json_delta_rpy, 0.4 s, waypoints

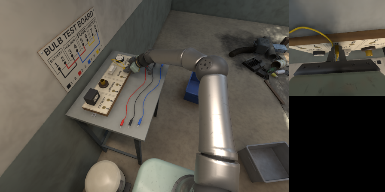R 597 492 869, 1 75 -67, -100 1 0, 12. Camera 2 173 1504, 55 18 -81, 31 -95 0

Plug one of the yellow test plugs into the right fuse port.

{"arm": {"position": {"x": 0.1, "y": -0.1, "z": 0.9}, "rotation": {"roll": -0.1, "pitch": 0.0, "yaw": 0.1}, "grip": 0.25}}
